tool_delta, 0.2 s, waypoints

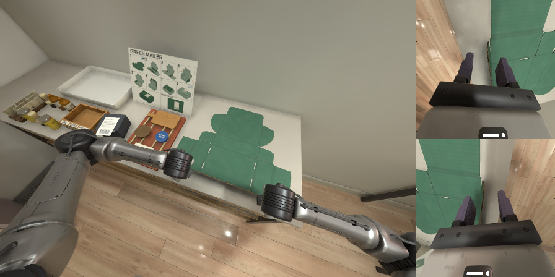R 227 558 75, 27 95 14, -9 17 -98, 46. L -107 556 202, -11 95 29, 59 -17 79, 46. Base. Head 18 58. Camera 1471, 0 85 53, 100 0 0

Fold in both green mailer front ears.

R502494521501500500500 L502507522499501500500 B500500500
